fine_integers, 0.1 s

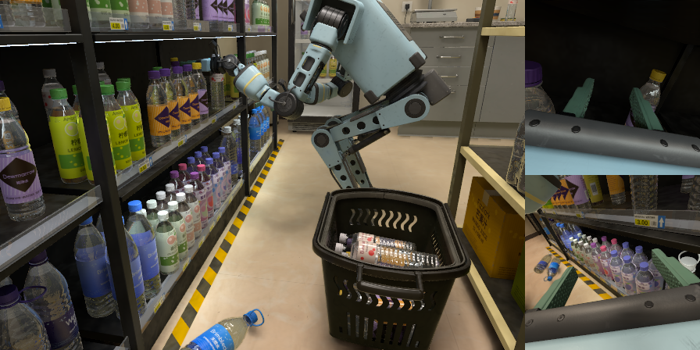R 462 80 521, 48 86 -18, 87 -49 1, 110. L 722 314 730, 99 11 3, 11 -99 0, 54. Base. Camera -238 1694 843, 38 -85 -35, -92 -40 -2
46238,8048,52089,-17370,-10260,-14519,11000,72151,31388,73001,-21289,-1263,-21987,5428,0,0,0

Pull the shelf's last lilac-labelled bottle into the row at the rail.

46240,8042,52090,-17391,-10239,-14529,11000,75015,29141,73202,-22094,426,-22811,5428,-7,0,-2
